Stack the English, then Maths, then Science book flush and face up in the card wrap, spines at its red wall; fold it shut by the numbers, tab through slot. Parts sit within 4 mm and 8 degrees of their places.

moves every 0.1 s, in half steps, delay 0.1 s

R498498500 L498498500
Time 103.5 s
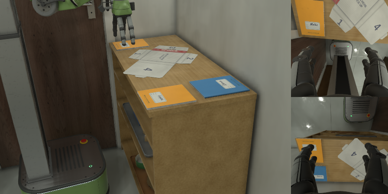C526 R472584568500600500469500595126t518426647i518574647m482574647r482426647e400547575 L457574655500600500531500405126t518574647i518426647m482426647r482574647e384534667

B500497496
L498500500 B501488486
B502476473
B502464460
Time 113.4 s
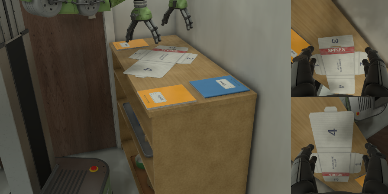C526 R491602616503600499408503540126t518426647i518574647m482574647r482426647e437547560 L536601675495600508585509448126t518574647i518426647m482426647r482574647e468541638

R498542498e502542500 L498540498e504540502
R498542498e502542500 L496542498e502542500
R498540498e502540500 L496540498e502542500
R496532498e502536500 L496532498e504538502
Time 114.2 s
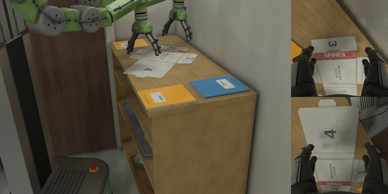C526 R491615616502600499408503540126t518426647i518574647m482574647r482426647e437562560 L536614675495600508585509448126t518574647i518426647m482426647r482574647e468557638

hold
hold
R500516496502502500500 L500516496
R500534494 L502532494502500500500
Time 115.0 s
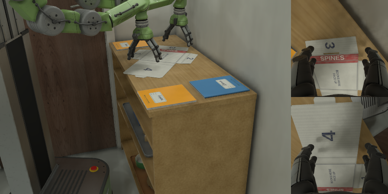C526 R492623615502600499409502541126t518426647i518574647m482574647r482426647e437565560 L536623674494599509585509449126t518574647i518426647m482426647r482574647e469559638

R496518498 L496516498
R498516496 L496514498
R500508494500498500500 L492506498500498500500
R500502488500494500500 L486500498500494500500
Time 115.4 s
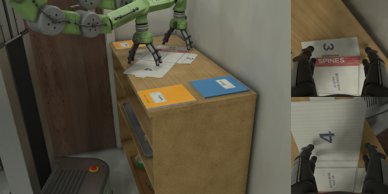C526 R492627615502600499409502541126t518426647i518574647m482574647r482426647e437567559 L536626674494599509585509449126t518574647i518426647m482426647r482574647e469561638

R503498480500490500500 L478498495500490500500
R505498472500486500500 L468498491500486500500
R509498464500482500500 L458498489500482500500
R511498458500478500500 L452498486500478500500
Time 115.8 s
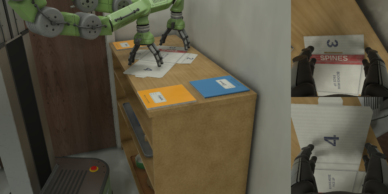C526 R493628611502600499405502533126t518426647i518574647m482574647r482426647e437568557 L531627673494599508589509456126t518574647i518426647m482426647r482574647e465564637

R514498456500474500500 L447498484500474500500
R514500454500472500500 L443498482500472500500
R514500454500470500500 L441498480500470502500
R516498457500470500500 L441498478500470502500
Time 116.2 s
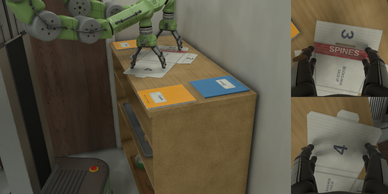C526 R496628602502600500401502514126t518426647i518574647m482574647r482426647e437570552 L520626670493600507596508474126t518574647i518426647m482426647r482574647e456572634

R515498461500470500500 L443498478500470502500
R513500464500472500500 L443500478500470502500
R513498468500474500500 L447500480500472502500
R513498472500476500500 L453500480498476502500
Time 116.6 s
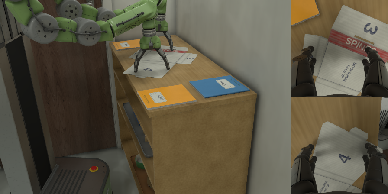C526 R500628594502600501400502492126t518426647i518574647m482574647r482426647e437571547 L508626666491599506600509496126t518574647i518426647m482426647r482574647e446578630

R511498478500480498500 L461498481498480500500
R509500484500484498500 L467498483500484500500
R504498488500488500500 L476498489500488502500
R502498492500492500500 L484500493
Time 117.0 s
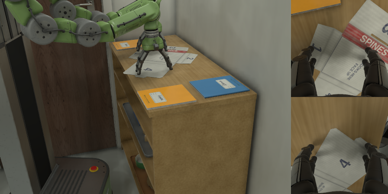C526 R502628590502600501403502478126t518426647i518574647m482574647r482426647e438571545 L501626662491600504599508510126t518574647i518426647m482426647r482574647e439580627

R500498496 L492500496
L496498498500498500500
R494496498 L500496502
R492494496 L504494506500500500500
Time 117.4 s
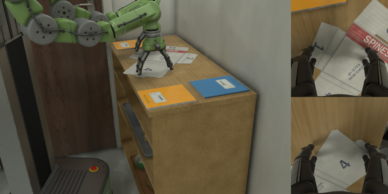C526 R503627589502600501403502475126t518426647i518574647m482574647r482426647e438571544 L499626662490599504599509513126t518574647i518426647m482426647r482574647e437581626

R490490496 L504490506
R492488498 L502486506
R494478498 L500478504
R494470498 L500468502
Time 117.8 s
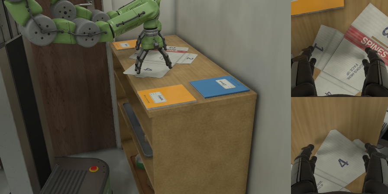C526 R501625589502600501403502475126t518426647i518574647m482574647r482426647e437571544 L500624663490599503599509512126t518574647i518426647m482426647r482574647e439579627

R496460498 L500460500
R496458498 L498458500
R498472498 L498470498
R498490498
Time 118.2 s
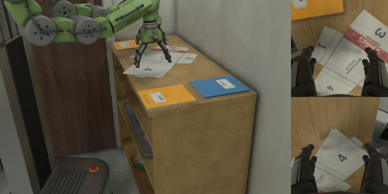C526 R501618589502600501403502475126t518426647i518574647m482574647r482426647e437568544 L501617664490599504599509512126t518574647i518426647m482426647r482574647e440575628

L498498498
hold
hold
hold
hold
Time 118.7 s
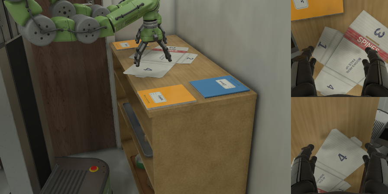C526 R501617589502600501403502475126t518426647i518574647m482574647r482426647e437568544 L501616664490599503599509512126t518574647i518426647m482426647r482574647e440574628

R492500512500510500500e502502502 L516500503500510500500e514484504
R485502527500522500500e501500516 L540502507500522500500
R478508549500540500500e497498528 L574508515500540500500e526490509
R470512569500556500500 L601514522500556498500
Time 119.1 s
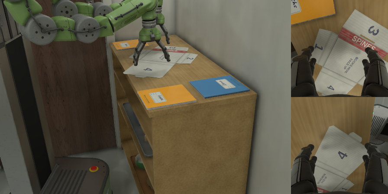C526 R498618595502600500400502492126t518426647i518574647m482574647r482426647e437568547 L509618666491599505599509496126t518574647i518426647m482426647r482574647e446571630

R463512579500564500500 L617512526500564500500
R465512577500562498500 L613508526500564498500
R470510557500548500500 L585506517502550496500
R479504535502532500500 L554500508502532496500
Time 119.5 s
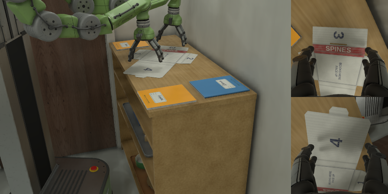C526 R493621609502600499405503530126t518426647i518574647m482574647r482426647e436568555 L530620671492599507590510458126t518574647i518426647m482426647r482574647e462563635

R487500516502516500500 L524498501502516496500
R494498502
hold
hold
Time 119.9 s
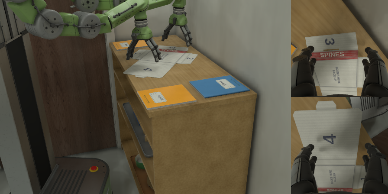C526 R491622612502600499408502540126t518426647i518574647m482574647r482426647e436567558 L535620671494599509585510449126t518574647i518426647m482426647r482574647e467559636

hold
hold
hold
L498498500
hold
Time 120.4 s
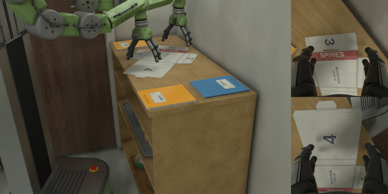C526 R491622612502600499408502540126t518426647i518574647m482574647r482426647e436567558 L535621672494599509586509449126t518574647i518426647m482426647r482574647e467559636

hold
hold
R498508498500500498500 L496506498498500500500
R498518498 L494514498
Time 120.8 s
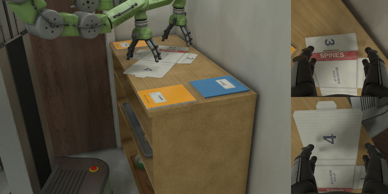C526 R491622612502600499408502540126t518426647i518574647m482574647r482426647e436567557 L535621672495599509586509449126t518574647i518426647m482426647r482574647e467559636

R498526498 L494522498
R498526500 L496528498
R498526498 L498526498
R498524498 L498522498
